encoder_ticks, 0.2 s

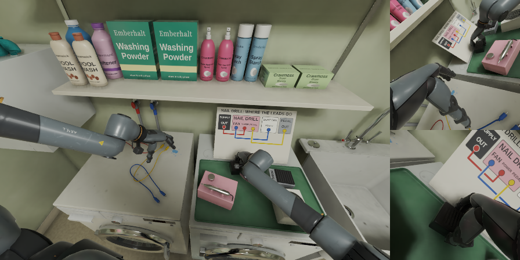R joints 37 28 -56 78 24 -49 40, 642 -60 35, 0 1 -100, 94 33 0, 58, tips 16 11 124, 27 85 125, 6 86 125, -16 86 121. L joints -31 129 -2 130 41 -5 65, 472 291 217, 0 1 -100, -88 47 0, 96, tips 17 13 122, 29 -106 123, 6 -107 125, -18 -107 121. Torso joints 791. Base. Camera 130 26 703, 71 23 -66, 31 -95 0
2473,2364,1405,2937,2321,1494,2508,58,16,11,124,27,85,125,6,86,125,-16,86,121,1690,3517,2020,3524,2510,1988,2786,96,17,13,122,29,-106,123,6,-107,125,-18,-107,121,791,0,0,2048

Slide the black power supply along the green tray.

2474,2369,1410,2955,2322,1479,2510,43,20,48,115,25,62,122,6,72,123,-16,81,121,1693,3515,2017,3525,2509,1988,2785,96,17,13,122,29,-106,123,6,-107,125,-18,-107,121,791,0,0,2048
